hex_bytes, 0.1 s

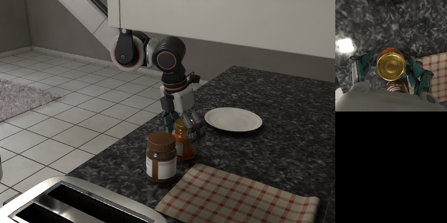R 61 465 891, 20 97 15, 59 0 -80, 94. Camera 533, 1 40 91, 100 -2 0

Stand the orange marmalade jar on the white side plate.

8008008007ED80180E8C0
